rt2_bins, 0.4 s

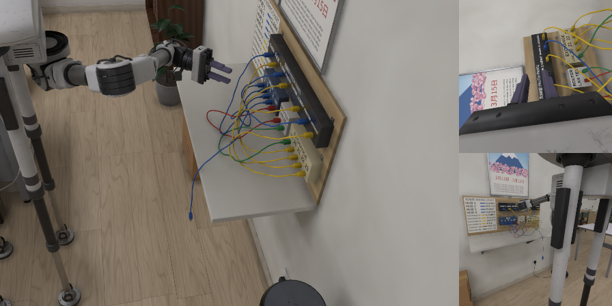R 773 -165 1109, 68 -73 -1, -6 -5 -100, 27. Base. Camera 340 -1372 1988, 26 68 -69, 95 -29 8

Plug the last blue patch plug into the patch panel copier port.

0 114 97 114 100 165 158 193 128 128 128
